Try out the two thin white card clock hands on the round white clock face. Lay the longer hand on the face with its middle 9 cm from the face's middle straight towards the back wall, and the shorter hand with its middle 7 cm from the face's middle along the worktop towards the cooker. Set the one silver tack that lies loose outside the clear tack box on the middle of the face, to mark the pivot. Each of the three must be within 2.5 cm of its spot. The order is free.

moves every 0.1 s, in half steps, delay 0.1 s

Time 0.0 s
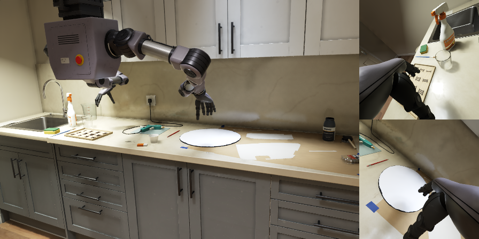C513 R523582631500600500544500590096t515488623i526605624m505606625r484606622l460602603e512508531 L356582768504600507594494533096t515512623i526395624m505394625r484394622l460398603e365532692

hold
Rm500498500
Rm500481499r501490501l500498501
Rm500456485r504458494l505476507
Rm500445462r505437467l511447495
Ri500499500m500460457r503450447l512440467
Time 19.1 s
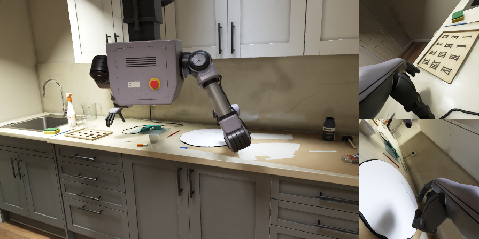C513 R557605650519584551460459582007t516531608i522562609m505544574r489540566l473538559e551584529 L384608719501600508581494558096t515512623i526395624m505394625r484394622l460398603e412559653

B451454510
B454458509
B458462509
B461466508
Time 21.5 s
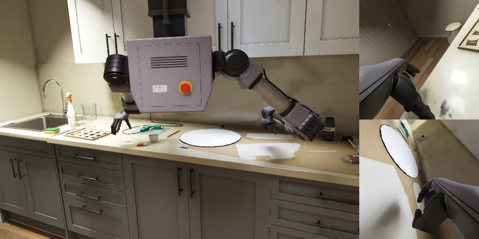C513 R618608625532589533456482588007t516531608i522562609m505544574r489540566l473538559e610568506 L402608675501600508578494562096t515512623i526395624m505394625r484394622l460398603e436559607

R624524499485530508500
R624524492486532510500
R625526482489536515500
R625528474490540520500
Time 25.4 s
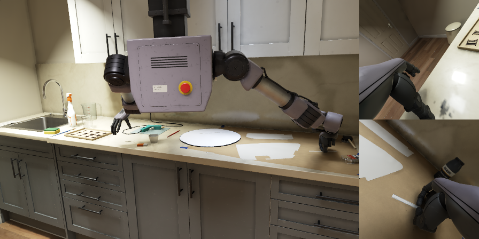C513 R678632608501600502529498596000t516536608i521553609m505544574r489540566l473538559e617562528 L402608675501600508578494562096t515512623i526395624m505394625r484394622l460398603e436559607

Rt500501500i500499499
Rt501504498i500496497m500500498r500500498l500500498
Rt501507496i500494495m500500497r500500497
Rm500500497l500500497
R499506497i500492496m500500497r500500497
Rm500500497r500500497l500500498
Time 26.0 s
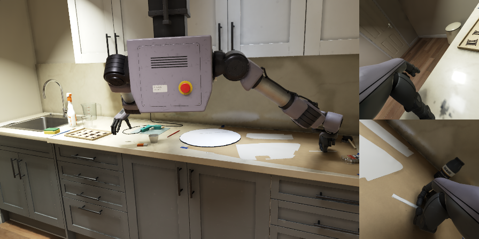C513 R678632608501600502529498596000t516536607i521553609m505544571r489540563l473538557e617562528 L402608675501600508578494562096t515512623i526395624m505394625r484394622l460398603e436559607

Rm500500497l500500498
Rm500500497r500501497l500500498
hold
Rt501507497i500493496m500500497r500501497l500501498
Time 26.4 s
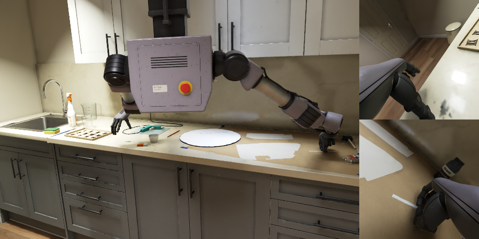C513 R678632608501600502529498596000t516535607i521552609m505544568r489540560l473538555e617562528 L402608675501600508578494562096t515512623i526395624m505394625r484394622l460398603e436559607

Rt501507498i500494497m500500497r500501498
R499504497t501506498m500500497r500501498l500501498
R499500497m500501498r500501499
R499498497r500501499l500501499
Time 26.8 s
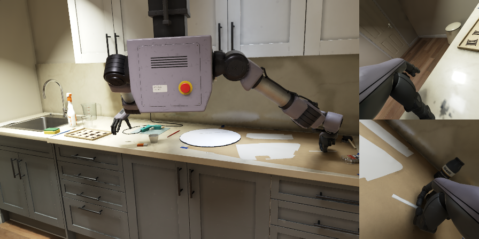C513 R678632608501600502529498596000t516536608i521552609m505544564r488542557l473539552e617562528 L402608675501600508578494562096t515512623i526395624m505394625r484394622l460398603e436559607

R499496497m500501499
R500492500i500495497l500501499
R500486500
R497480501
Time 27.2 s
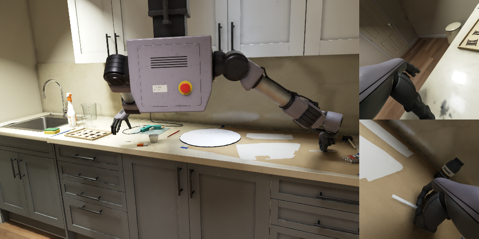C513 R678631607501600502529498596000t516536608i521552610m505545563r488543556l472540551e617561527 L402608675501600508578494562096t515512623i526395624m505394625r484394622l460398603e436559607

R492478504
R489476507499498497500
R482470511499498489500
R475466513501498484500
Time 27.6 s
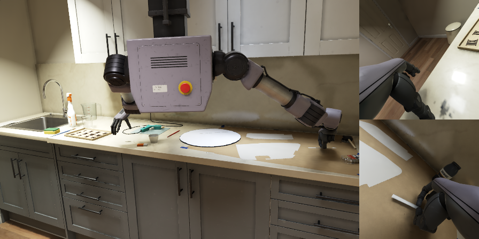C513 R677627608501600502529498596000t516536608i521552610m505545563r488543556l472540551e619559524 L402608675501600508578494562096t515512623i526395624m505394625r484394622l460398603e436559607

R466468517503496478500
R460468521504496472500
R453474523505496470500
R451480524506494468500
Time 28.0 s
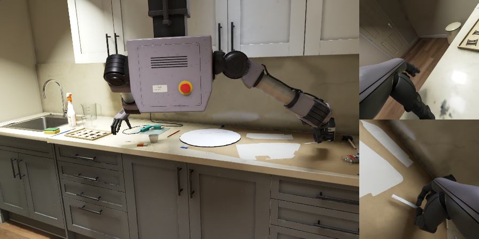C513 R671619612518598503526492596000t516536608i521552610m505545563r488543556l472540551e619558516 L402608675501600508578494562096t515512623i526395624m505394625r484394622l460398603e436559607

R452484525508494467500
R448488526509494465500
R443494528511494466500
R437498533511492464500
